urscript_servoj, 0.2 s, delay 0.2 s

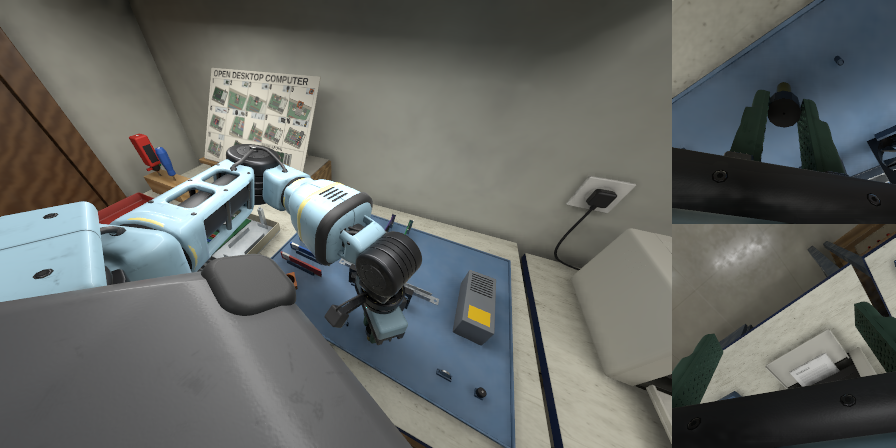R joints 28 117 38 114 -49 108 -140, 331 -374 400, 0 0 -100, 0 100 0, 110. L joints 111 46 -96 131 78 -85 61, 367 166 51, -1 0 -100, 44 90 0, 25. Torso joints 379. Base. Head 49 41. Camera 180 63 509, 49 56 -66, 75 -66 0
servoj([0.4845, 2.0379, 0.6622, 1.9839, -0.8548, 1.8795, -2.4438]) # right
rq_move(0) # right
servoj([1.9327, 0.7969, -1.6680, 2.2937, 1.3667, -1.4871, 1.0584]) # left
rq_move(197) # left
set_torso([0.379])
set_base([0.000, 0.000, 0.0000])
set_head([0.8514, 0.7214])

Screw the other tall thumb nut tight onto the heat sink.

servoj([0.4848, 2.0388, 0.6627, 1.9832, -0.8541, 1.8797, -2.4439]) # right
servoj([2.0089, 0.8022, -1.6357, 2.3136, 1.4628, -1.5177, 1.0643]) # left
rq_move(255) # left
set_base([0.000, 0.000, -0.0001])
set_head([0.8496, 0.7214])
